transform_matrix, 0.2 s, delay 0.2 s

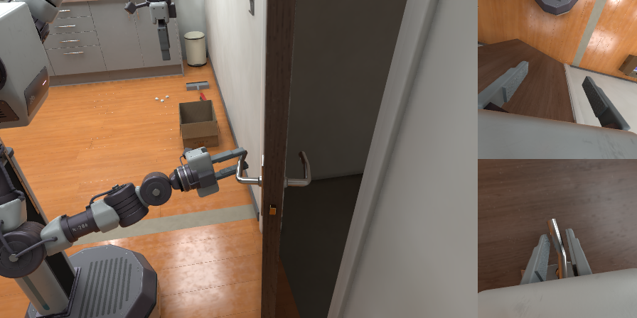R 644 -258 1022, 98 17 12, -14 13 98, 30. L 474 131 1179, 0 0 -100, 0 100 0, 104. Camera 526 -900 1498, 12 80 -59, 98 -18 -3
right matrix: -0.153 -0.142 0.978 0.644 0.977 0.128 0.171 -0.258 -0.149 0.982 0.119 1.022; gripper: 0.030
left matrix: -1.000 -0.001 -0.002 0.474 -0.001 1.000 0.002 0.131 0.002 0.002 -1.000 1.179; gripper: 0.104

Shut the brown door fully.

right matrix: -0.153 -0.141 0.978 0.648 0.977 0.127 0.171 -0.257 -0.148 0.982 0.119 1.023; gripper: 0.000
left matrix: -1.000 -0.001 -0.002 0.472 -0.001 1.000 0.003 0.131 0.002 0.003 -1.000 1.180
